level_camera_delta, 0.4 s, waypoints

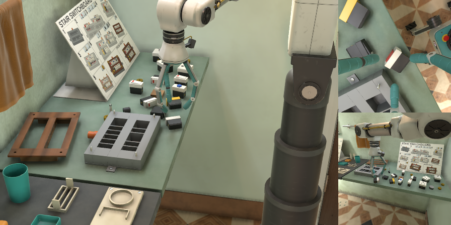R 8 709 1302, 0 100 0, 33 0 -94, 58, tips 0 -35 200, 31 17 200, -31 18 200. Base. Camera 779, 0 49 87, 100 1 0

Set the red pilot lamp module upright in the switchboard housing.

R500555500501508499501t500500500i500500500m500500500
